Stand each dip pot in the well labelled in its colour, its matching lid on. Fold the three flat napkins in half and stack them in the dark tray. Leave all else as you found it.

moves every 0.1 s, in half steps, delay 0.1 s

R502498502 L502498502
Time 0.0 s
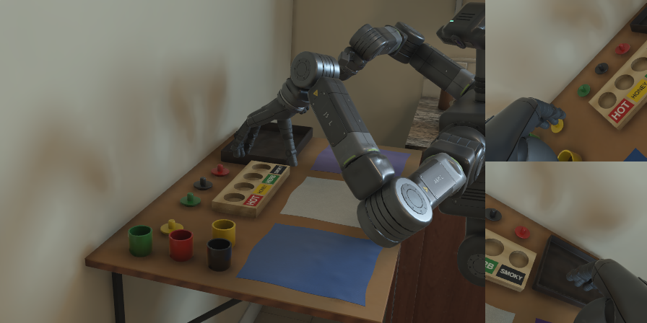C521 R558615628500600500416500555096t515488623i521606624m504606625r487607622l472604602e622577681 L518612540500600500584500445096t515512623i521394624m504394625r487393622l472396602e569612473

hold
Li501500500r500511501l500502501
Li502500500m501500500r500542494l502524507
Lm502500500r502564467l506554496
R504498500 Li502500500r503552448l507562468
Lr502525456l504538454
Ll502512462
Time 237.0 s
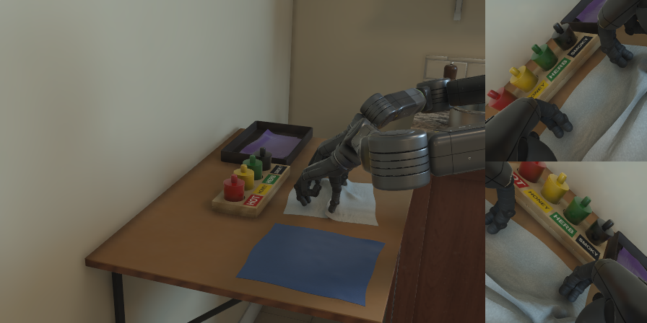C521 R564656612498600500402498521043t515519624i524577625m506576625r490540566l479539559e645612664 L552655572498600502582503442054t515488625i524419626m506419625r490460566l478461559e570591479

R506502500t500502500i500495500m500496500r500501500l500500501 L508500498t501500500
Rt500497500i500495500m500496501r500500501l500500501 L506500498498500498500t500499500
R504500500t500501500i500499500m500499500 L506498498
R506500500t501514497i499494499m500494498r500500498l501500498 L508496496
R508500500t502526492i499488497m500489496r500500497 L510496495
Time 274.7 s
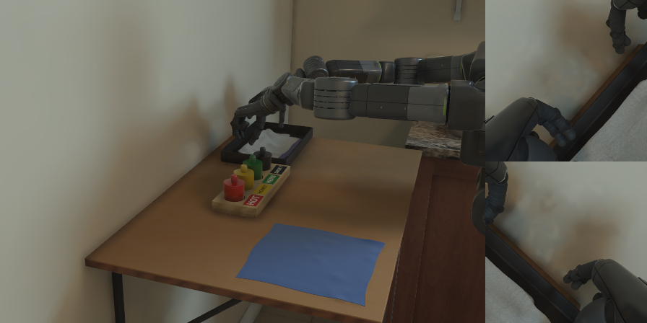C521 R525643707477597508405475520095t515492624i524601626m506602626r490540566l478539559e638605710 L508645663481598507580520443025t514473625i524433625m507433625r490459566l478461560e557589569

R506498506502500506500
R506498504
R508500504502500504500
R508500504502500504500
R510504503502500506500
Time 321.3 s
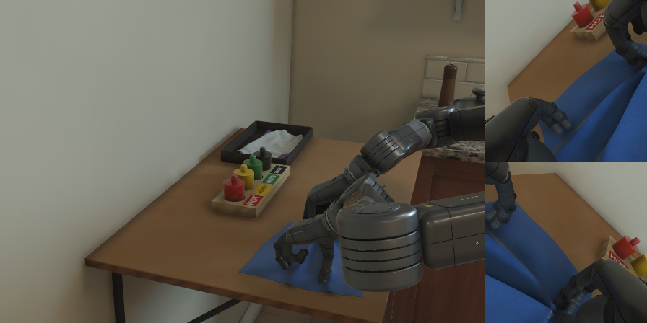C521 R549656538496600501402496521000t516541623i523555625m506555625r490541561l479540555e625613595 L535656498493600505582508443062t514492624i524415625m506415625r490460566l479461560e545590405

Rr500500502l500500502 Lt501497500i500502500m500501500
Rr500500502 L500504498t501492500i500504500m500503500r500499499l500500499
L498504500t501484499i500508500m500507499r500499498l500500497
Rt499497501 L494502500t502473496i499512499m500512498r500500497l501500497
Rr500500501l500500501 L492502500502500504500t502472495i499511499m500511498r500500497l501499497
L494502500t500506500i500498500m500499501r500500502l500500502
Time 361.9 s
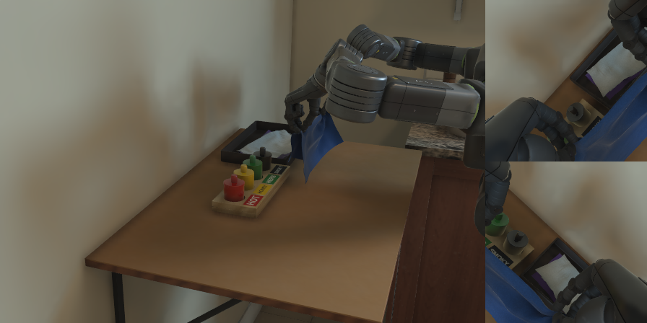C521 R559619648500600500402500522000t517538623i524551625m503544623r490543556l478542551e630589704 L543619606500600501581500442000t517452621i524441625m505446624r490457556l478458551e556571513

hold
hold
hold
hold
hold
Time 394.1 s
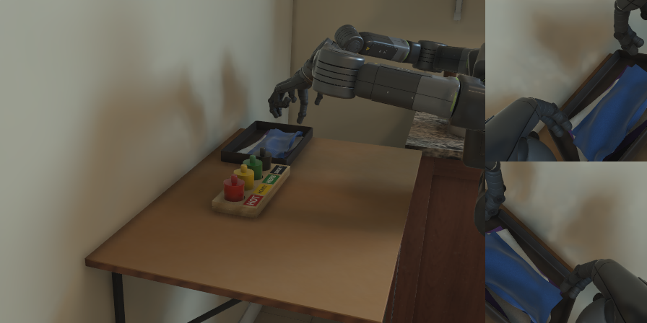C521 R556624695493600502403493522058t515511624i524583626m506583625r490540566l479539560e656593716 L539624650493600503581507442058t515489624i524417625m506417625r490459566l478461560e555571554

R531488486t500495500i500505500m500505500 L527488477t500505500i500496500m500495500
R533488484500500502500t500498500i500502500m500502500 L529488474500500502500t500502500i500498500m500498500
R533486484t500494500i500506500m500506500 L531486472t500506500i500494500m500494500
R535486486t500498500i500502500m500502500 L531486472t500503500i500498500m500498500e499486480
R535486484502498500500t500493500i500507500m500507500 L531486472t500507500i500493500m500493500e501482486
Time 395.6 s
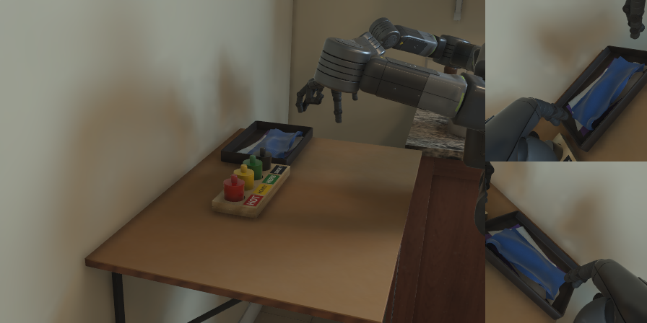C521 R579616687491600503403490521096t515490624i524603625m507603626r490540566l479539560e673590720 L559616633490599503581510442096t515510624i524397625m507396625r490459566l478461560e555564543

R516494491 L515494487
R510496493 L508494492
hold
L500498496
hold
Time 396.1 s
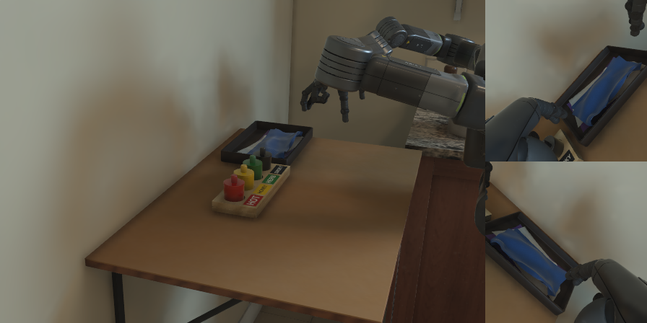C521 R581616685490599503403489521096t515488623i524606624m507606625r490540566l479539560e675589720 L561615631490599503581510442096t515512623i524395624m507393625r490459566l478461560e555564542

hold
hold
hold
L502498498502500500500
hold
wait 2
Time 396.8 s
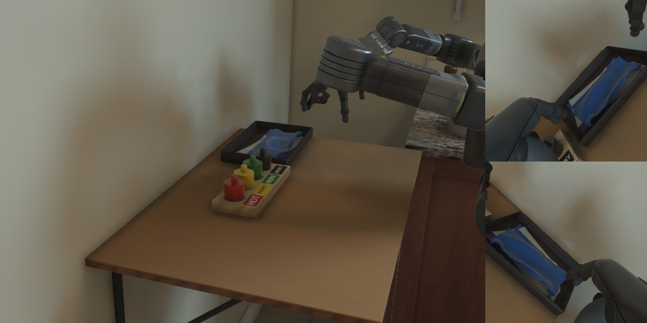C521 R581616685490599503403489521096t515488623i524606624m507606625r490540566l479539560e675589720 L561616632490599504581510442096t515512623i524395624m507393625r490459566l478461560e555564542

hold
hold
hold
hold
hold
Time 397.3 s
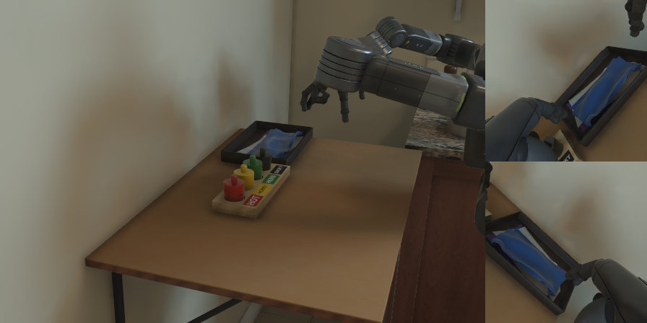C521 R581616685490599503403489521096t515488623i524606624m507606625r490540566l479539560e675589720 L561616632490599504581510442096t515512623i524395624m507393625r490459566l478461560e555564542

hold
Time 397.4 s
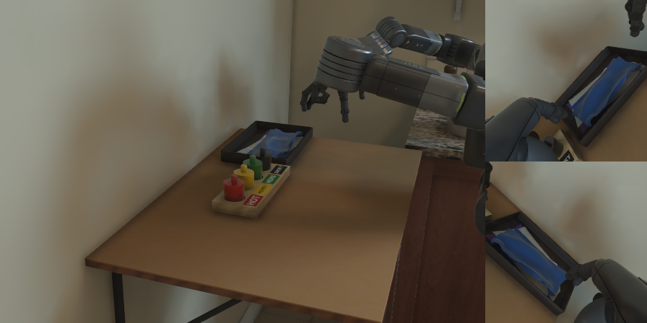C521 R581616685490599503403489521096t515488623i524606624m507606625r490540566l479539560e675589720 L561616632490599504581510442096t515512623i524395624m507393625r490459566l478461560e555564542

hold
hold
hold
hold
hold
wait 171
done
